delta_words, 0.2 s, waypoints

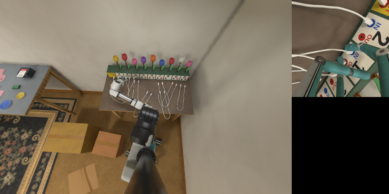R -262 1075 678, 5 77 64, 6 -64 77, 46, tips 0 54 154, 15 9 200, -16 8 200. Base. Head -72 66. Camera 1991, 0 92 40, 100 0 0

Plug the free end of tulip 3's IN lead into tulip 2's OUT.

R left 75 near 19 cw 1 close 1t500499500i500500500m500500500 B500500500
